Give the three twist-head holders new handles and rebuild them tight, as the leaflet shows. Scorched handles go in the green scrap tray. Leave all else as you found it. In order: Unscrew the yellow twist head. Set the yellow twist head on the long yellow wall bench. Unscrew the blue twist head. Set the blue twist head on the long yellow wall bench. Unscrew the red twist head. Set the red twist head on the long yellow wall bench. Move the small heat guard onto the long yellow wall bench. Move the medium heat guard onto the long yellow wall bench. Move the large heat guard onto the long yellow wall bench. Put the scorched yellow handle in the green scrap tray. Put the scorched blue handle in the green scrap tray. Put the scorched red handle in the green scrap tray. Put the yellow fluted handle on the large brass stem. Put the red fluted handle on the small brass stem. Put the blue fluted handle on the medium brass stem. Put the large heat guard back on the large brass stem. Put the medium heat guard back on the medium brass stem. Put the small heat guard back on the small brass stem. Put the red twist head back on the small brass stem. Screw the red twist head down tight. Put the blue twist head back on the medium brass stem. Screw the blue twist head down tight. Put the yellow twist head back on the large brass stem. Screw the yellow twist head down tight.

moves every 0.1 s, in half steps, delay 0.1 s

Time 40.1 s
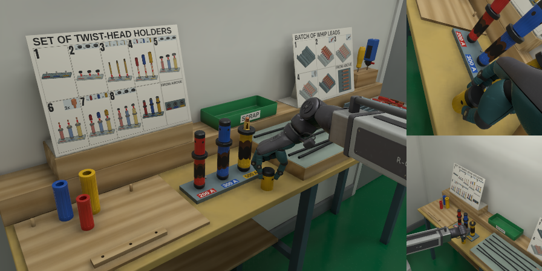C525 R548629460500600500403500525029t515523622i524567623m506568623r492529564l483531557e583577433

hold
Rt501515496i499493498m500493498
R498502502t500505499i499498499m500498499r500500499
Rt500499500i500501500m500501500r500499500
Rr499500500
Ri500501500m500501500r500501500
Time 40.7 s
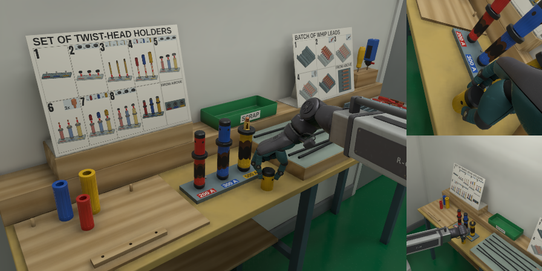C525 R548629460500600500403500525033t515521622i524568623m506569623r492528564l483531557e583577433

R500496502t500499500i500501500m500501500r500501500
R500470502t500498500i500503500m500503500r500500499
R498436502t500494500i500508500m500507500r500500503l500500503
R494404503500506500500t500492500i500512500m500510500r499501505l500500504
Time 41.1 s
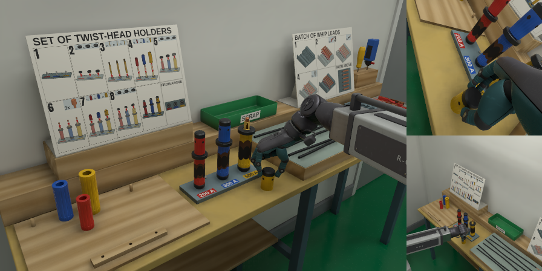C525 R548625460500600500403500525037t515520622i524570623m506572623r492529565l483531557e583576433

R488388503500514500500t500494500r499501506l500500509
R477380507500532500500t500498500
R463382511500550500500i499501500r500501503l500501507
R451398514500568500500r500501503l500501506
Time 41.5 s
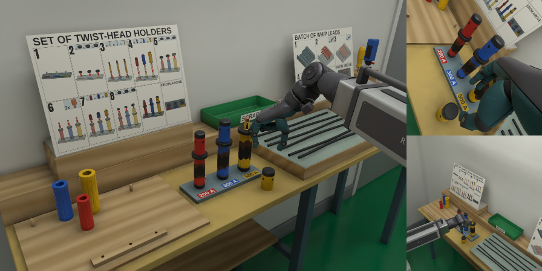C525 R543598461501600500411500545053t515513622i524581623m506581623r492530573l482531565e578552429

R444420517500578500500r500501503l500502505
R440442518502584500500r499501503l500501502
R440458518502584502500l500501502
R440470518502584502500r500500501
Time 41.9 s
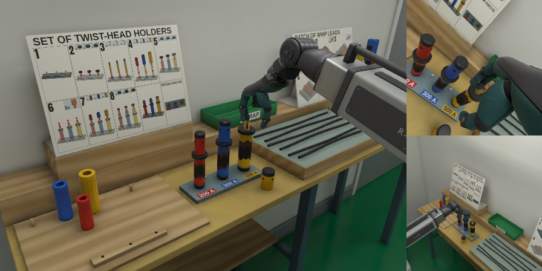C525 R533586463501600499444501583052t515514622i523581623m506581623r491532577l482532569e566543423

R440480518502584500500
R440488518502584500500
R441492515502580500500
R451494514502566500500
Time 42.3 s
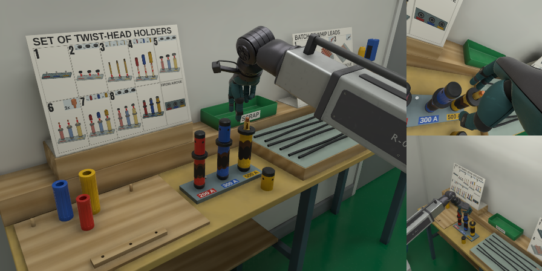C525 R520582467499600500509500600052t515514622i523581623m506581623r492532578l481532570e537538421

R463496513502548498500
R481498508500528498500
R492500503
hold
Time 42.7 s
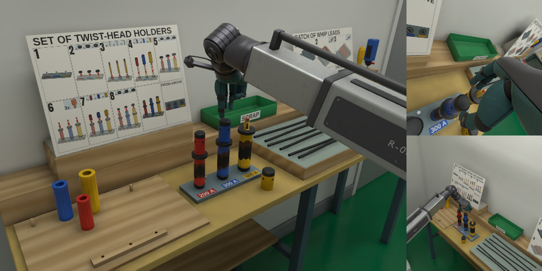C525 R515581468500600500532500595052t515514622i523581623m506581623r492532578l481532570e526537424

hold
R502524502500498500500t500502500i500499500m500498500
R504546501t500505500i500496500m500495500
R502556502
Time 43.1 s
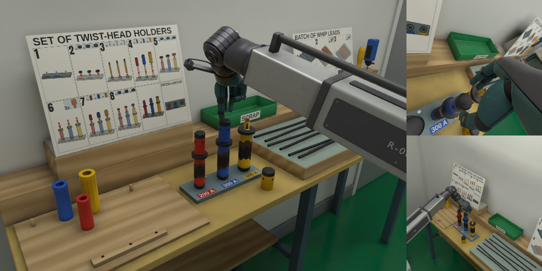C525 R515584468500600500531500595051t515514622i523580623m506580623r492532578l481532570e527539424

R500550502i500496500m500495500
R500532502i500495500m500495500
Ri500495500m500495500
Rt500502500i500494500m500495500
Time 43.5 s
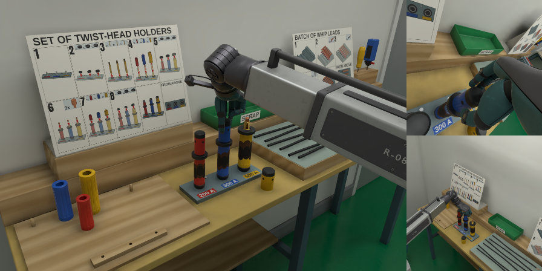C525 R515593468500600500531500595039t515519622i523573623m506572623r492532578l481532570e527547423

Rt500504500i500494500m500495500
Rt500505500i500494500m500495500
Rt500505500i500494500m500495500
Rt500505500i500494500m500495500
